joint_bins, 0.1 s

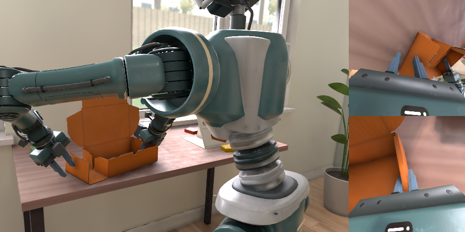R joints 85 31 -120 108 -145 63 -77, 489 -120 23, 56 -1 -83, -2 -100 0, 9. L joints 78 52 -103 83 118 -53 27, 496 217 42, 1 -53 -85, 19 -83 52, 34. Torso joints 346. Base. Camera -316 641 410, 63 -75 -20, -76 -65 4

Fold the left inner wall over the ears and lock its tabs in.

128 128 128 128 128 128 128 0 127 133 129 137 124 139 131 119 128 128 128 128
